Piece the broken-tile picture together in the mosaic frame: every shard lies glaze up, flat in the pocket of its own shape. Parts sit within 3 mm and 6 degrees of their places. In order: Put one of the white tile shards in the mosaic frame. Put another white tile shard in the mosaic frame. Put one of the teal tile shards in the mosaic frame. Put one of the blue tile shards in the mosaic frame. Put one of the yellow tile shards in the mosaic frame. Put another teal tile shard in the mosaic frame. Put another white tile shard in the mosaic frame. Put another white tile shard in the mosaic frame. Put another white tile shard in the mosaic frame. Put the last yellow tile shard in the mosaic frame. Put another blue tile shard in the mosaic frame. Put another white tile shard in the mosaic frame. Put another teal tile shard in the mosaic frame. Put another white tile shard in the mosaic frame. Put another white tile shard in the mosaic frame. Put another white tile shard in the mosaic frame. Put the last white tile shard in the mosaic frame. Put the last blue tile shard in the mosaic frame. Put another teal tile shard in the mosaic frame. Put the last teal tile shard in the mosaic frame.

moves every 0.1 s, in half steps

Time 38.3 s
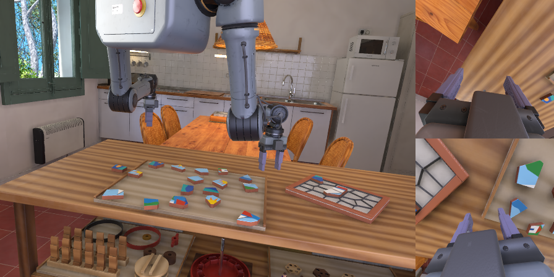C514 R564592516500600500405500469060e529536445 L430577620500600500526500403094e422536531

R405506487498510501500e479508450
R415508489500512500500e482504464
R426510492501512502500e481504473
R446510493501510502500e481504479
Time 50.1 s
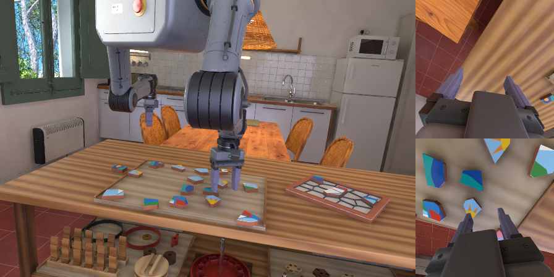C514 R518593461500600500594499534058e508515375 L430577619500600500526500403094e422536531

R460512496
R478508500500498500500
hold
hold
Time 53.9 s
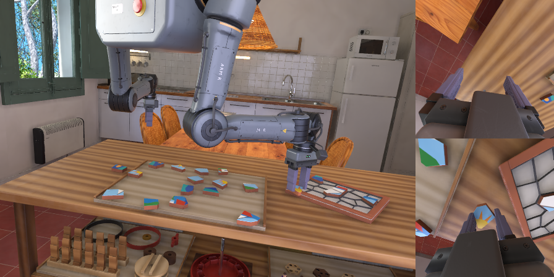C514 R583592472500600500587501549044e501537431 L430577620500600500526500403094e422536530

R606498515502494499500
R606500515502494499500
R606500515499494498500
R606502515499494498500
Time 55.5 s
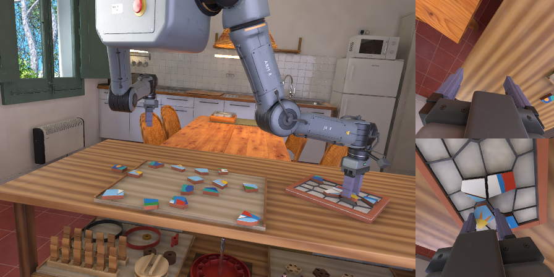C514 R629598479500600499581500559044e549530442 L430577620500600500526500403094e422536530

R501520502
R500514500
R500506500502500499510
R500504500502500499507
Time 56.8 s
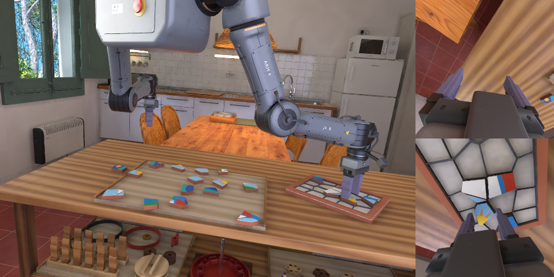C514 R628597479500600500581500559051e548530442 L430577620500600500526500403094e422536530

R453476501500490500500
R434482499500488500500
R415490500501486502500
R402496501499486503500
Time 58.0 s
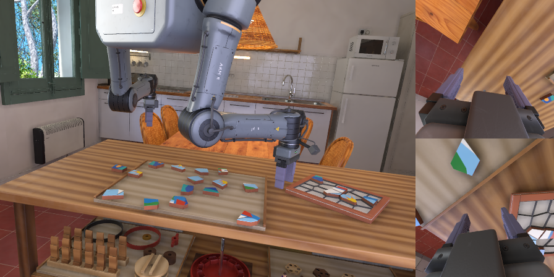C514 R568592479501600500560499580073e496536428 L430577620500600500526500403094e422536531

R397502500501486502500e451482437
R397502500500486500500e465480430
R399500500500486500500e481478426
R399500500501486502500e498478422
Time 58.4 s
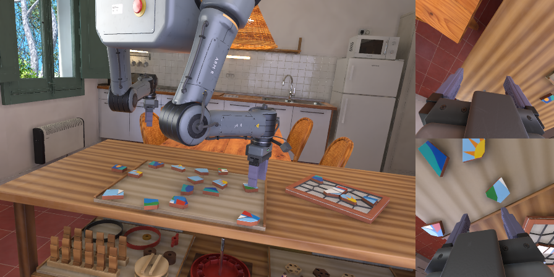C514 R546592478501600500551500586073e489532412 L430577620500600500526500403094e422536531

R397502500501486502500e519480420
R397502500500486500500e542482424
R400502501500486500500e563486435
R397502500501486502500e578490451
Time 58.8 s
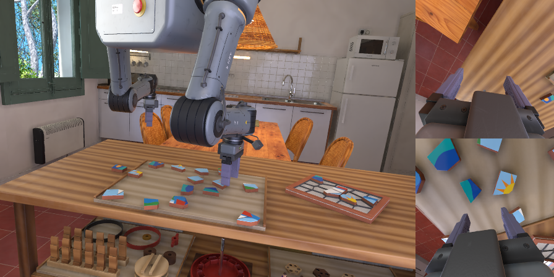C514 R525592478501600500542499591073e499528394 L430577620500600500526500403094e422536531

R397504500501486502500e587496471
R400508501499486503500e588504497
R411512502498486501500e577510516
R423512501500488500500e560512529
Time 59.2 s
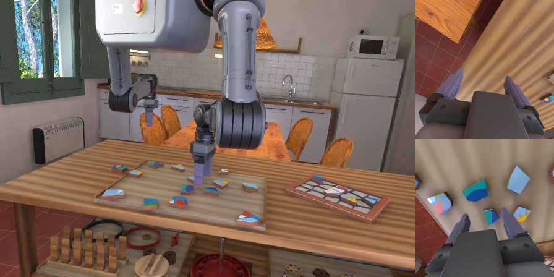C514 R500593478500600500531500595073e519528392 L430577620500600500526500403094e422536531

R447510501500490500500
R466510500500492500500
R485508501500494500500
R498504501
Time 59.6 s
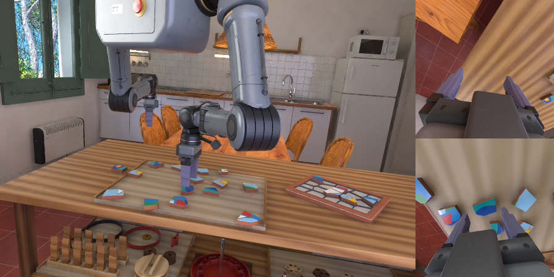C514 R491595478501600500525500597073e525530397 L430577620500600500526500403094e422536531

R500500500501500502500
hold
hold
R501514502
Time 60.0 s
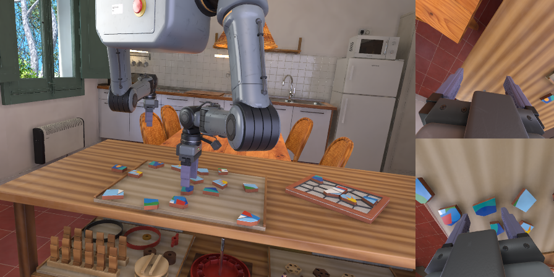C514 R491595478500600500525500597073e525530397 L430577620500600500526500403094e422536530

R501528502
R501530502
R501526502
R500518500
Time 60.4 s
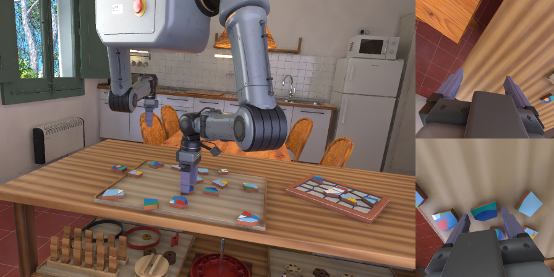C514 R491601478500600500525500597073e530530400 L430577620500600500526500403094e422536530

R500510500
hold
hold
R499500498500500500482
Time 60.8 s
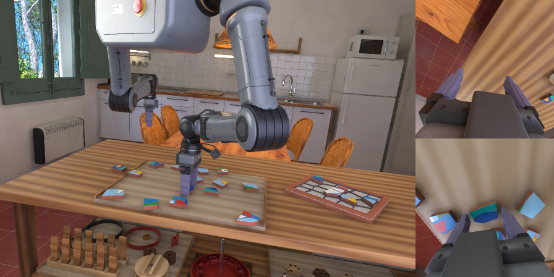C514 R491602478500600500525500597073e531530401 L430577620500600500526500403094e422536530

hold
R500500500
hold
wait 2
R500498500500500500497
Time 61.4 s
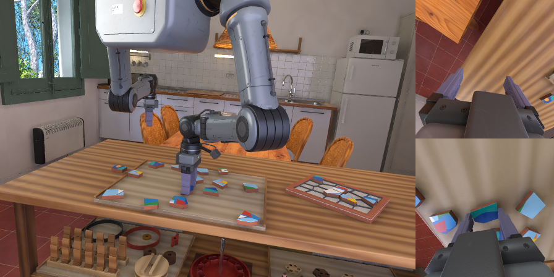C514 R491602478500600500525500597057e531530401 L430577620500600500526500403094e422536531

R500486500
R501474502500502500500
R508468503500508500500
R519466506500516500500
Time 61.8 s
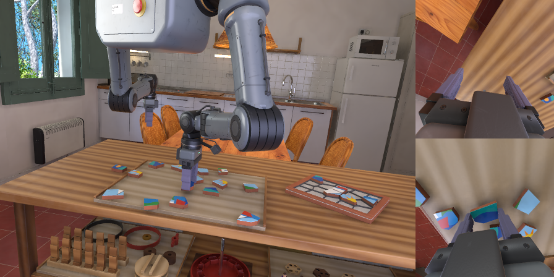C514 R492598478500600500528500596057e526530398 L430577620500600500526500403094e422536531

R539470507500526500500
R557478510500534500500
R571486514500536500500
R581492516499536498500
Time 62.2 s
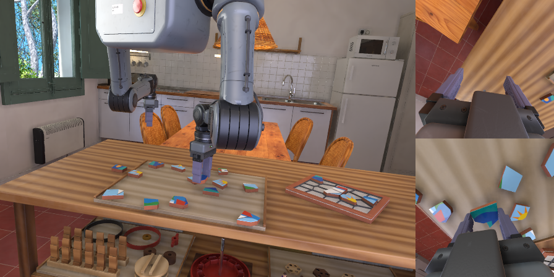C514 R504592481499600500549500587057e513529393 L430577620500600500526500403094e422536531

R587496516499538498500
R590498517500538500500
R588500518500536500500
R586500519501536497500
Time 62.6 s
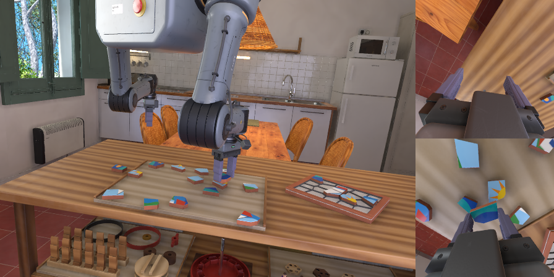C514 R523592484499600500572501570057e499530399 L430577620500600500526500403094e422536530

R589498520501536497500
R591498519499536498500
R588500518499536498500
R588500518499538498500
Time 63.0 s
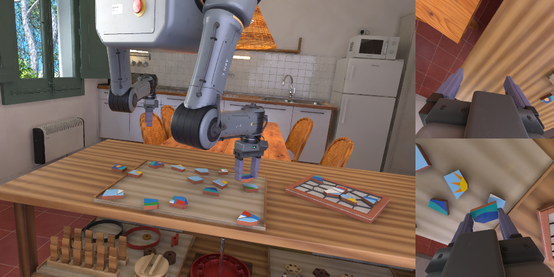C514 R543592488500600500588500547057e496534412 L430577620500600500526500403094e422536530

R588498518500538500500
R588498518502536499500
R586498519499536498500
R587500516499536498500
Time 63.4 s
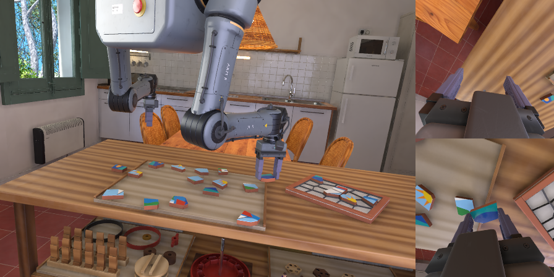C514 R562592492499600500598501520057e502537425 L430577620500600500526500403094e422536530

R589498515499536498500
R587498516500536500500
R587500516500536500500
R585500517499536498500
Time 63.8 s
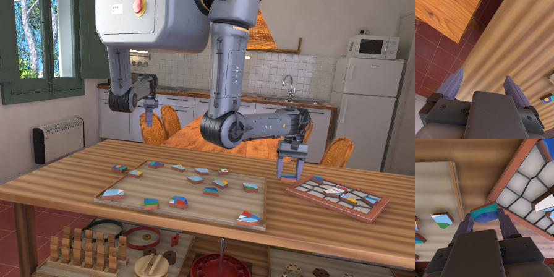C514 R579592495499600500600501495057e514538436 L430577620500600500526500403094e422536530

R587498516499536498500
R587498516502536499500
R588498518502536499500
R585500517499536498500
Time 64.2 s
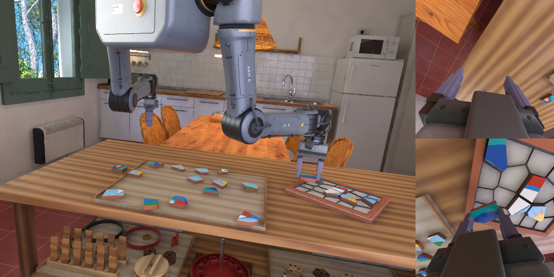C514 R601592500499600500593501464057e529536445 L430577620500600500526500403094e422536530

R587500516499538498500
R587500516500538500500
R587502516500536500500
R585504517499536498500
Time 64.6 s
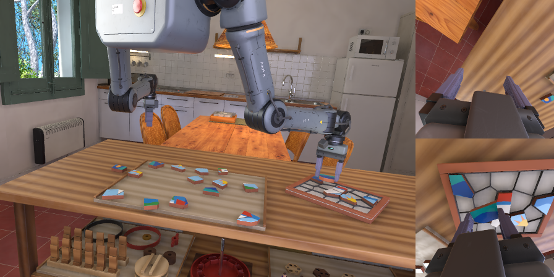C514 R620593503499600500579501439057e545529454 L430577620500600500526500403094e422536530

R576506514499536498500
R564508512499534498500
R548510509500530500500
R532508505502524499500
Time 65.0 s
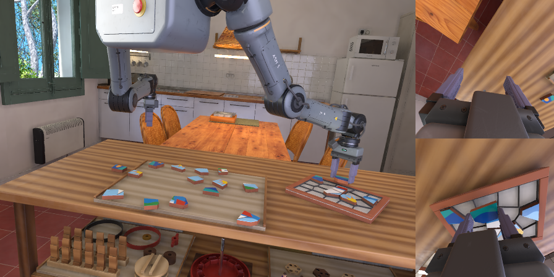C514 R635594506499600500561500421057e559519462 L430577620500600500526500403094e422536530

R514504503
R503502501499502498500
hold
R500500500500500500500
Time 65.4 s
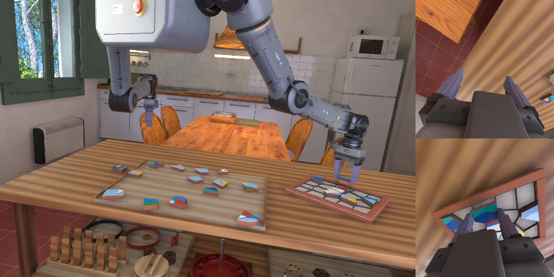C514 R637595507500600500557500418057e561517463 L430577620500600500526500403094e422536530

R500502500
R497512499
R497520499
R500524500500502500500
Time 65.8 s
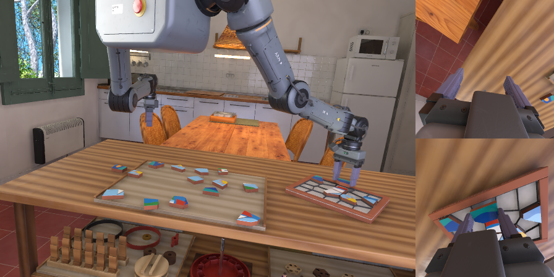C514 R636598506500600500557500418057e561517463 L430577620500600500526500403094e422536531

R500520500
R500512500
R500508500500500500507
R502504499
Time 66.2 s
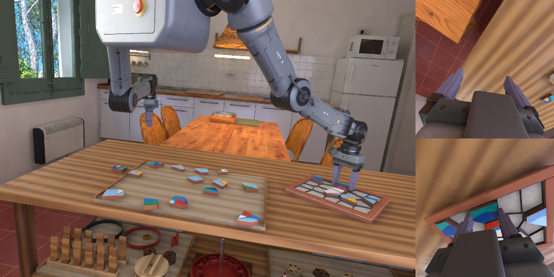C514 R636601506500600500556500417057e562515464 L430577620500600500526500403094e422536531

hold
hold
R500498500
R500488500
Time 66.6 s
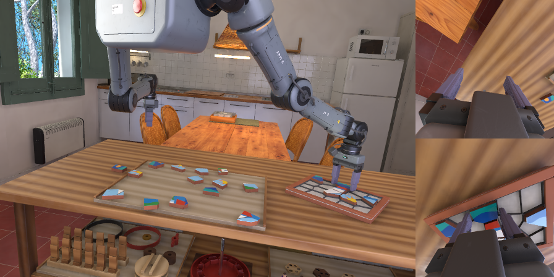C514 R636601506500600500556500417064e563515464 L430577620500600500526500403094e422536531

R498478501500498500488
R488472502500494500500
R474472505500490500500
R455476511500484500500
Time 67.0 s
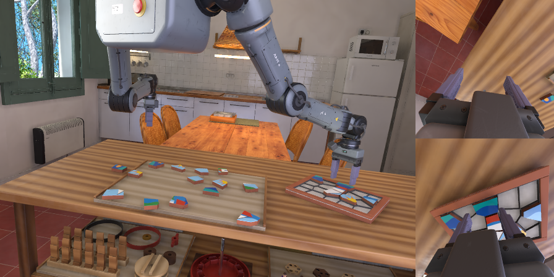C514 R634595507500600500559500419064e558520462 L430577620500600500526500403094e422536531

R435482516500480500500
R415490519500478500500
R402494522500476500500
R397498522499476503500
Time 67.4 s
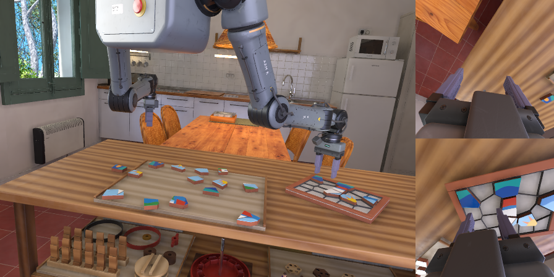C514 R616592511501600500572500431052e544529456 L430577620500600500526500403094e422536531

R400500523499478503500
R400500523500478500500
R400502523500476500500
R397502522501476502500
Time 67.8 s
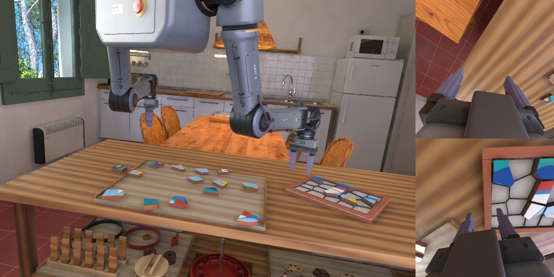C514 R594592516500600500583499444052e531535450 L430577620500600500526500403094e422536531

R400500523501478502500
R400500523500478500500
R400500523500478500500
R400502523500478500500
